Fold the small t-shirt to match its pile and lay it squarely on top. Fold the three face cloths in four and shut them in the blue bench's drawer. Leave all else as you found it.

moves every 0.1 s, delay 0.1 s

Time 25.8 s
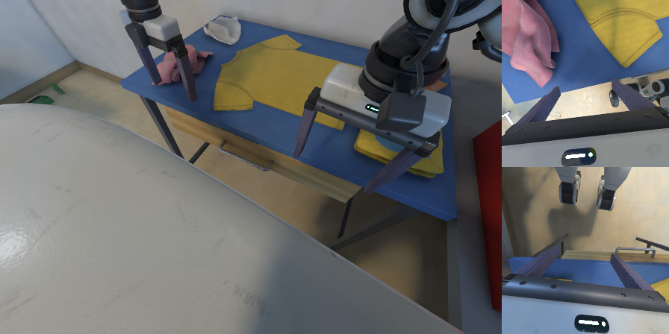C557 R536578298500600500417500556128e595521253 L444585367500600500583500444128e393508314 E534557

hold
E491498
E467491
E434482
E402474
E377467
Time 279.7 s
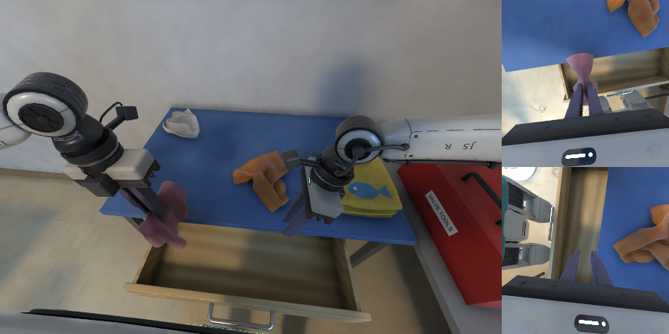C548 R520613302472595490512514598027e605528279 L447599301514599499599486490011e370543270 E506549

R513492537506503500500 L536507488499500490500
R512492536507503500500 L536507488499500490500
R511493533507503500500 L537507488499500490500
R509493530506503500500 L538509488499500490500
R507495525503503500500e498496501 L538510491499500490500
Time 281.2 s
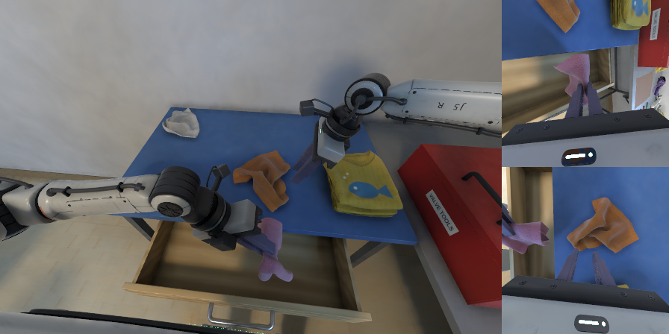C548 R529607336470595508526500597035e604528281 L510617287559580494580441492011e395570288 E506549

R501500504500501500500 L537520495500500496500e529520504
R500500502 L536522496500500496500e529518503
L536524497500500496500
L536524497500499496500
L533522497500499496500
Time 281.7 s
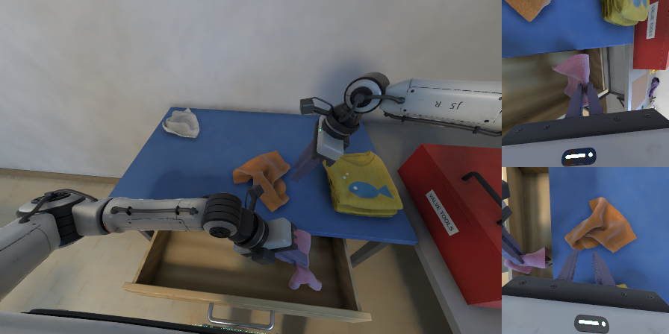C548 R530607337470595508527500596035e603528281 L531629284565576493576435492011e410581289 E506549

L520514498
hold
hold
L500499500
hold
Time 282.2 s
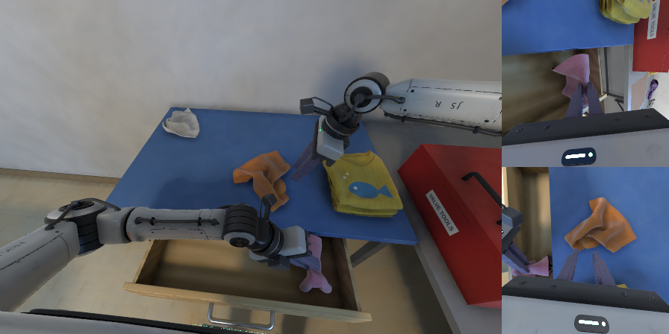C548 R529607337470595508527500596035e603528281 L538634284567574493574433493011e418586288 E506549

hold
hold
hold
hold
hold
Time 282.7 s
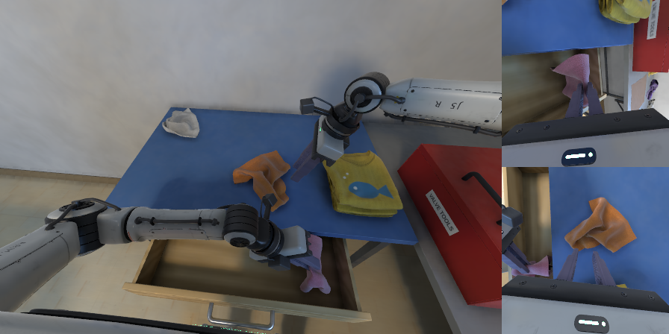C548 R529607337470595508527500596035e603528281 L538634284567574493574433493011e418587288 E506549

hold
hold
hold
hold
hold
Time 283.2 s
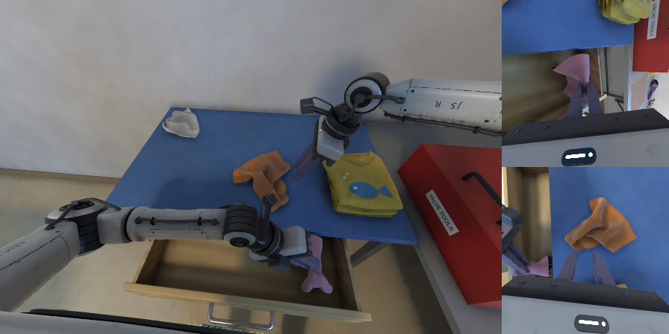C548 R530607337470595508527500596035e603528281 L538634284567574493574433493011e418586288 E506549

hold
hold
hold
hold
hold
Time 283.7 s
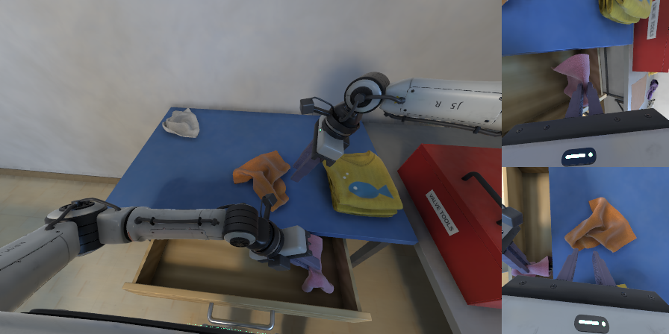C548 R530607337470595508527500596035e603528281 L538634284567574493574433493011e418586288 E506549

hold
hold
hold
hold
hold
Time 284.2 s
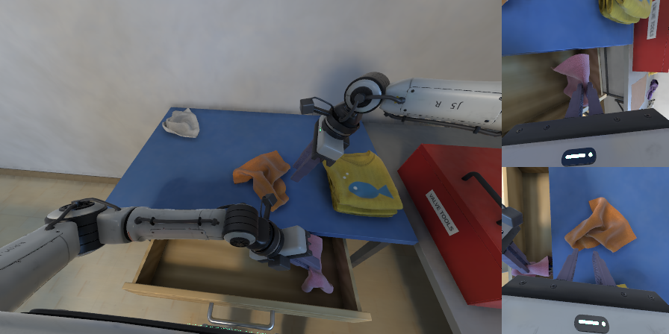C548 R529607337470595508527500596035e603528281 L538634284567574493574433493011e418586288 E506549

hold
hold
hold
hold
hold
L505502499500501499500
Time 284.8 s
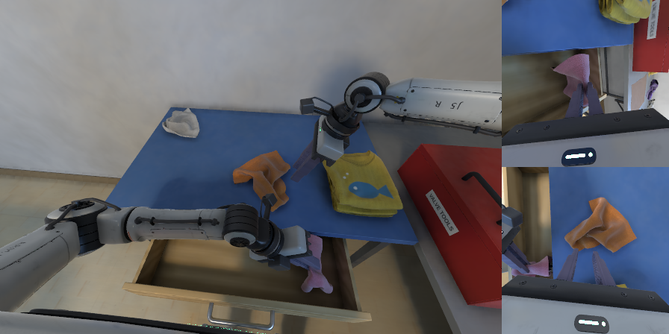C548 R529607337470595508527500596035e603528281 L538634284567574493574433493011e418586288 E506549

L510504498500501498500
L511505497500500497500
L507506498500499497500
L501507499500500497500
L495509500500500497500
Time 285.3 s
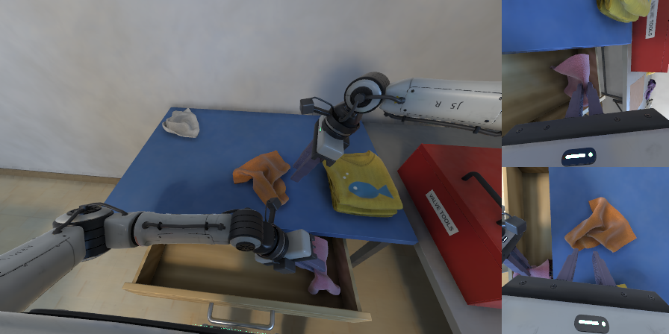C548 R529607337470595508527500596035e603528281 L542637283569572493572430493011e420589286 E506549

L490510501499500497500
L487510501
L486510502500500498500
L486509502
L485509501500500499500
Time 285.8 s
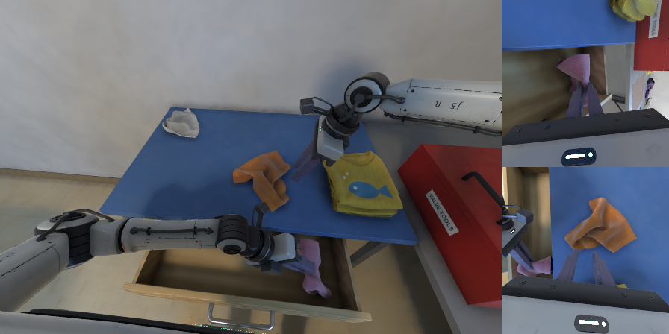C548 R529607337470595508527500596035e603528281 L536642283572569493569428493011e414589283 E506549

L485509501
L485508501500500499500e486494498
L485509502500500499500
L485509502
L485509501499500499500
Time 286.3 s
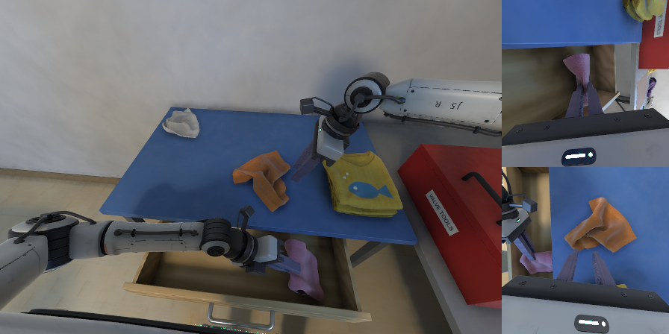C548 R530607337470595508527500596035e603528281 L528647284573568493568427493011e406587281 E506549

L485509501
L485509501500500499500
L485509502500500498500
L485509502
L485509502
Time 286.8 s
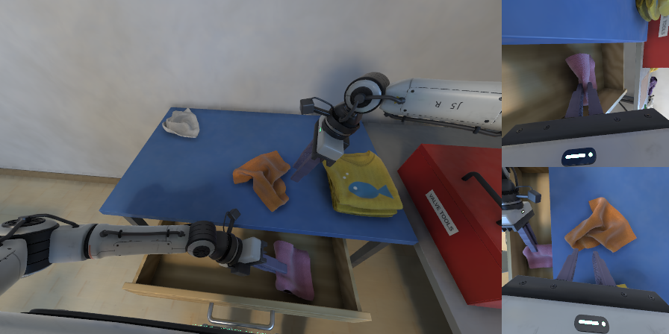C548 R530607337470595508527500596035e603528281 L519652285574567492567426493011e399585279 E506549

L485510501
L486509501
L487509501
L492506501
hold
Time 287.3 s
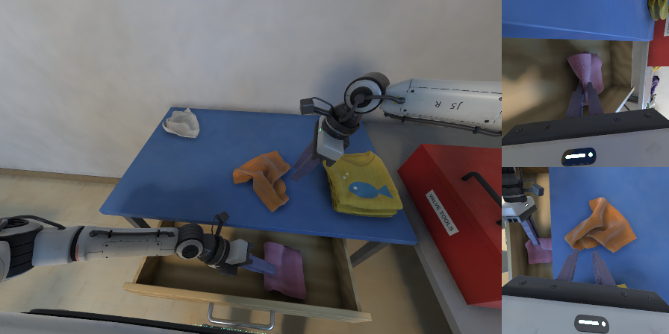C548 R530607337470595508527500596035e603528281 L512657286574567492567426493011e394583277 E506549

hold
hold
hold
hold
L501499499
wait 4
L504503499
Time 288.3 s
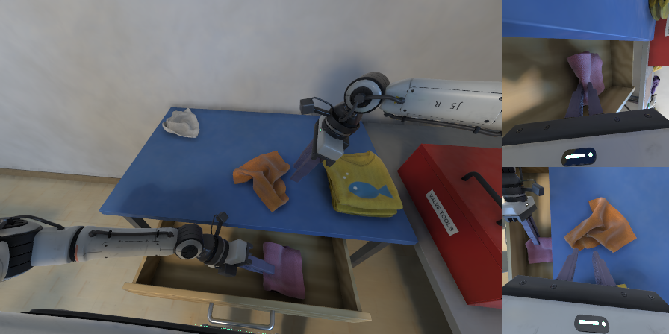C548 R529607337470595508527500596035e603528281 L512657286574567492567426493011e394583277 E506549

L509506499
L513506499
L515504499
L517503498
L518502497
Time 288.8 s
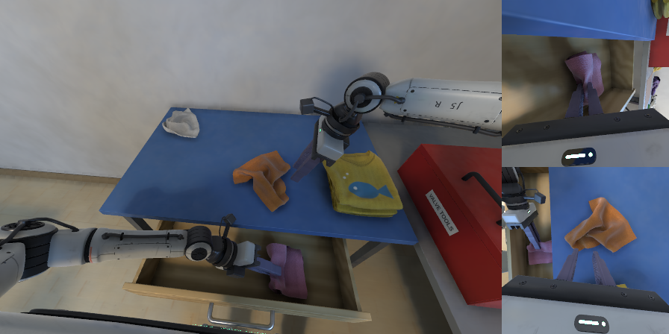C548 R530607337470595508527500596035e603528281 L518659285574567492566426493011e398586277 E506549

L518501497
L517501499
L517501499
L517501498e515505503
L517501498
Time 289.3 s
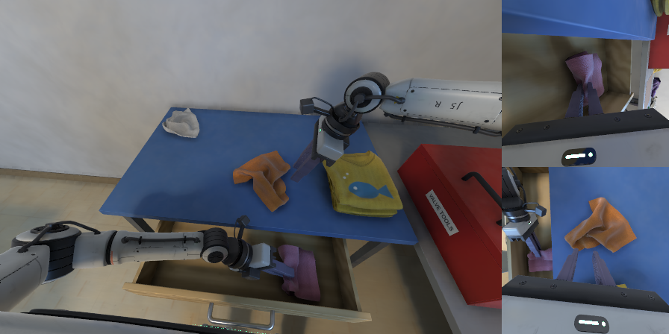C548 R530607337470595508527500596035e603528281 L527659284574567492567426493011e406591278 E506549

L515501499
L510500499
hold
hold
hold
hold
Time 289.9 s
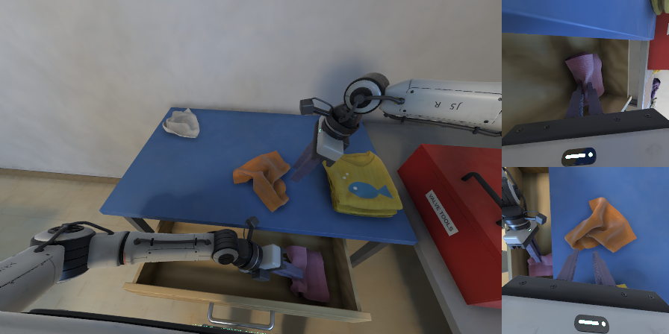C548 R529608337470595508527500596035e603528281 L533659284574567492567426493011e411593279 E506549

L502499499500500500511
L504497499500500500521
L505496499
L504495500500500500529
L504495500
L503496500
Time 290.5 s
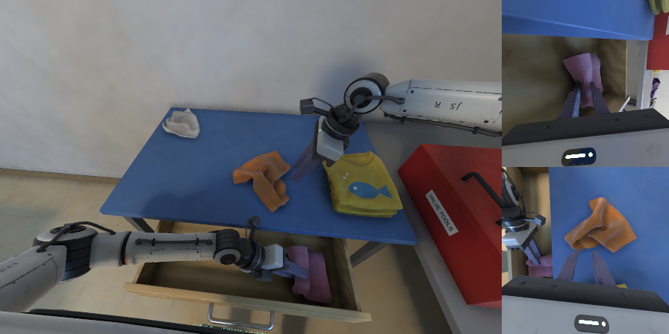C548 R529608337470595508527500596035e603528281 L534658283574567492567426493036e412593279 E506549

L497497500
L489497501
L483495502
L481492502
L479488502
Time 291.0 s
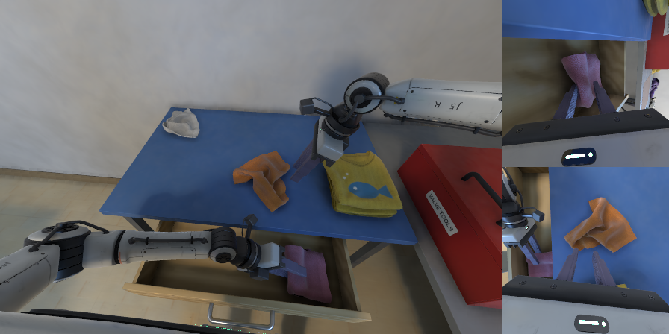C548 R529608337470595508527500596035e603528281 L530656284574567493567426493040e409591278 E506549

L479485502
L487490502
L496497501
hold
L500500500
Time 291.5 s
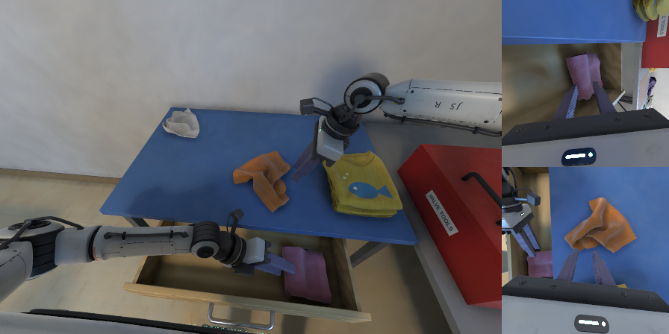C548 R529608337470595508527500596035e603528281 L523651285574567492567426493040e401587278 E506549

hold
hold
hold
L499501500
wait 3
L492489501501502504500
L484477502501503508500e492481513
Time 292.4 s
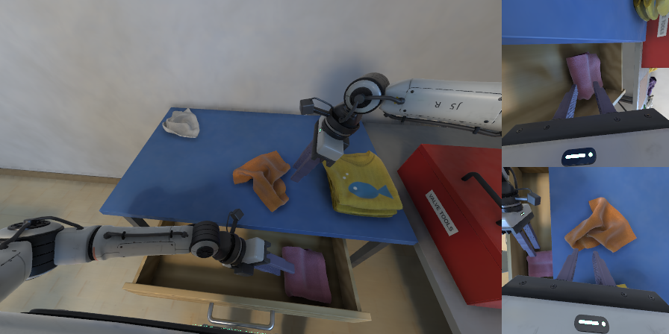C548 R529608337470595508527500596035e603528281 L522651284573568492567426493040e401587278 E506549

L480472504501504509500
L480473504501504509500
L480474505501504509500
R500501499 L480476506502505509500
R500501498500502500500 L480478509504508509500
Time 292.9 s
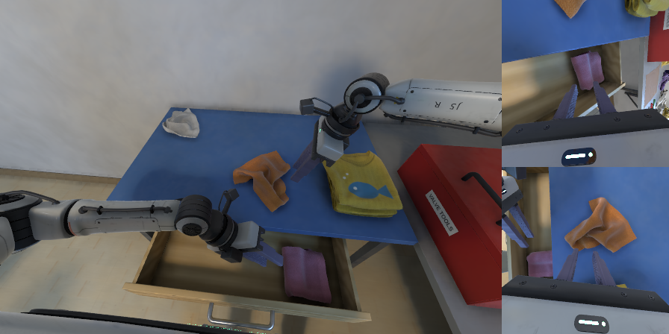C548 R529608337470595508527500596035e603528281 L511636287560579490578439486040e396576285 E506549

R500502498500504501500 L480480512505511509497
R500502498500505501500 L479481514506513509500
R500503497501505501500 L479482516507513508500
R500502497501504501500 L479483517507512508500
R500502497500504501500 L479484517507512509500
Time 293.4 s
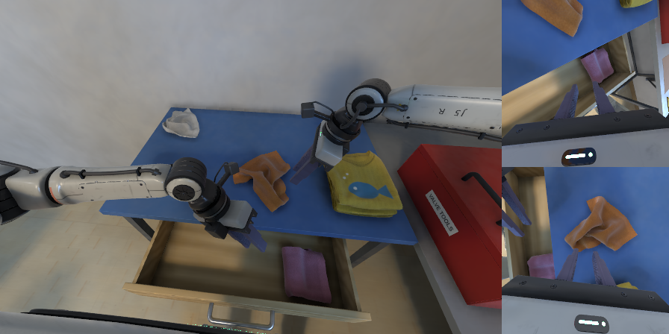C548 R529609336470595511534500594035e604528280 L500625294545589488581454463037e395564291 E506549

R499503497500504501500 L480485518507513509500
R498504496501505501500 L481487519507513508500
R498505495501507501500 L483490522507513506500
R497505495500509501500 L486494525507514504500
R495506493500510501500 L488497527507514503500
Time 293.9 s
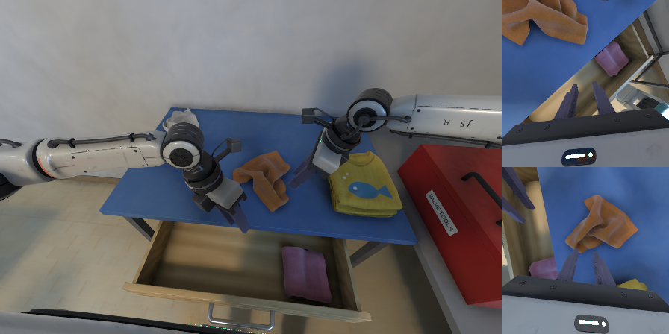C548 R529611334469594515544500590035e606528279 L490618305530595492574472439037e396555295 E506549

R494507493501510501500 L489499528508514503500
R495507492501510501500e499495500 L489500529508514502500e501491503
R495506492500510501500 L489500529508514502497
R494507493500510501500 L489500530508514503500
R494507493500510501500 L490500529508514503500
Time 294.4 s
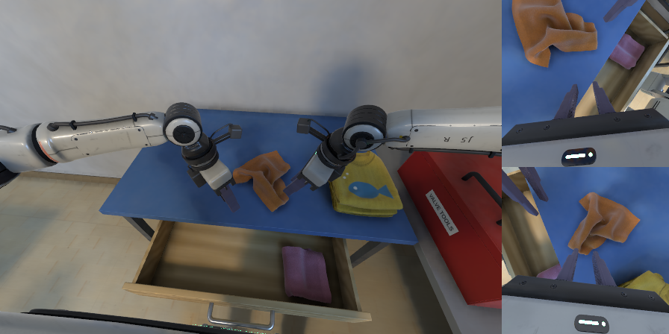C548 R526614330471593522560500580035e606526279 L483617320524597498555485418037e396550296 E506549

R494507492501510501500 L491501530508514502500
R493508493501511500500 L494502532508514502500
R492509494500513500500 L499505534506514501500
R491510495500514500500 L504508536504514499500
R490511496500515500500 L507510539503513498500
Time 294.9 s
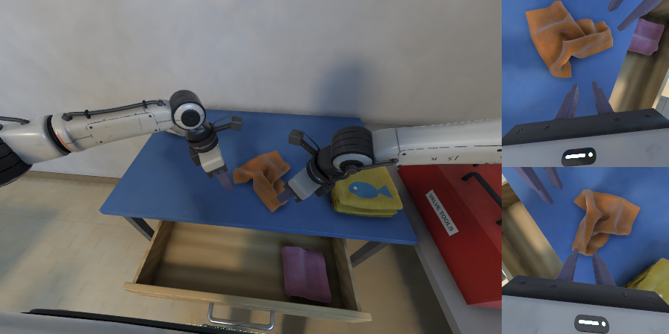C548 R522619326476593528576500565035e603528281 L481619338521598504532497405034e400549299 E506549

R489511496500514500500 L508510537503512499500
R493506498500509500500 L505506523503508499500
R497502499 L502502508
L500500501501500500500
hold
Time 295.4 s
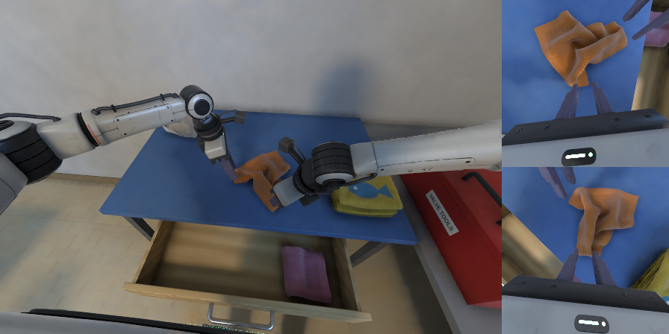C548 R518622325481593532586500552035e598531285 L483622350524597504517500402034e408552302 E506549

L501501500
R500504501498501499500 L502504502500500501500
R498508502496502498500 L503507505500501503500
R497510502496502498500 L504510507500501503500e514498506
R497510502496502498497 L504510507500501503500
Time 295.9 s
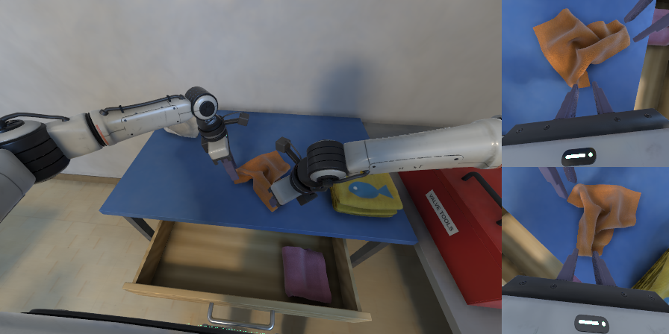C548 R517624326483594529587500550035e596531286 L484624352521598504517500401034e410552303 E506549

R497510502496502498500 L504508506499501503500
R497509502496502498500e486501507 L503509506499500503500
R498510501497501498500 L502511504500500503500
R499512501498501498500 L502513502
R500513500498500499500 L502513501500500502500
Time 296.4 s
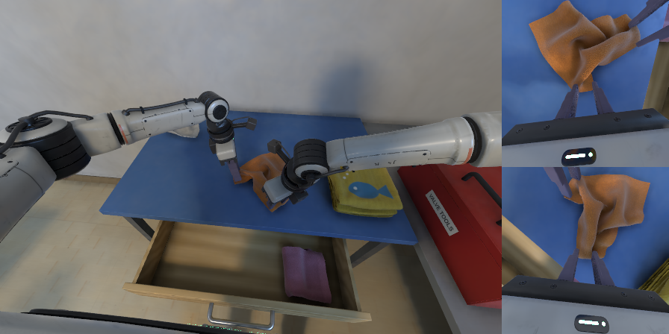C548 R516630326488596523588500547032e590533290 L486630354516599502516500401034e418553305 E506549

R499512500498500499500 L501512501500500502500
R499507500 L501507501500500502500
L501503500
L500502500
hold
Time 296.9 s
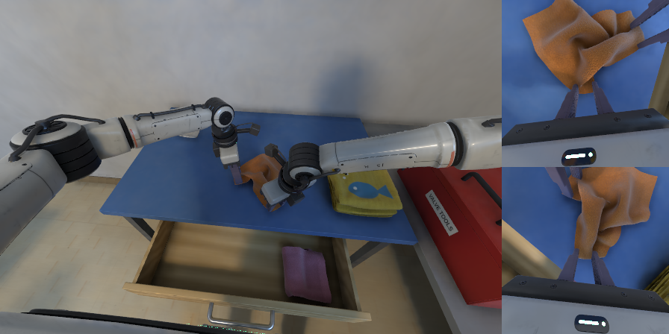C548 R516634327489597521588500547032e588536291 L486634355513599502516500401034e421554306 E506549

R500503500500500501497 L500501500500500500496
R501503500 L500502501
R502503501499500500492 L499502502500500500491
R503503501 L499502503
R503503501500500500490 L499502503499500500496
R503503501 L499502503
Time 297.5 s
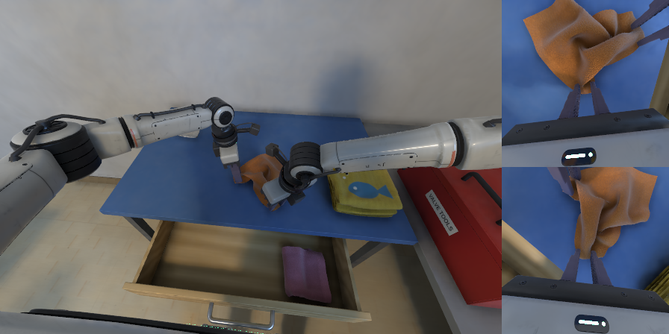C548 R516634327489597521588500547025e588536291 L486634356513599503515501401025e421555306 E506549

R503503501500500500494 L499502502500500500496
R504503501 L499502503
R503503501499500500494 L499502503500500500495
R503503502 L500502503
R503503502500500499493 L500502503500500500494
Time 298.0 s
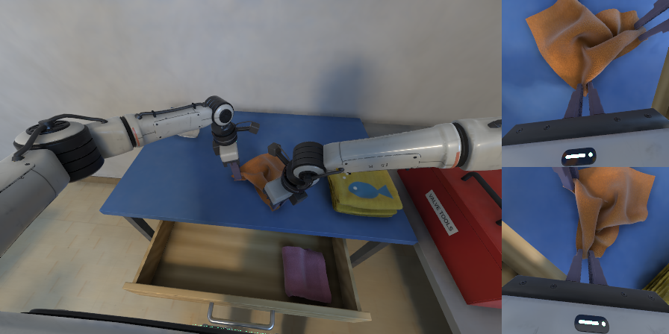C548 R517634328488597521588501547014e589536290 L486634357513599502515500401013e422555306 E506549

R504503502500500499493 L499502503500499500494
R504503501 L499502503
R504503501 L499502503
R504503500 L498502503500500500500
R504503500
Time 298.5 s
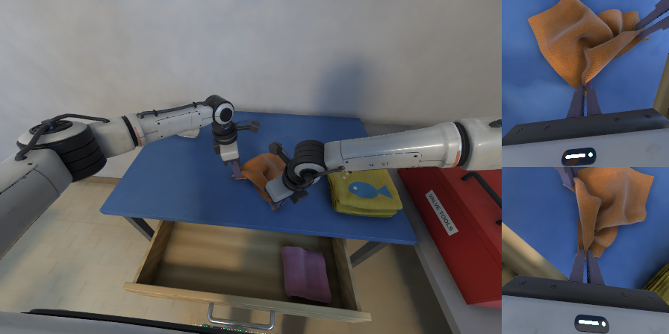C548 R518633328488597521588500548008e590536290 L486634358513599502516500401007e423555306 E506549

hold
hold
R502492499500497500500 L497491499
R502481498500493500500 L496479495501501500500
R501474497500491499500 L496473493
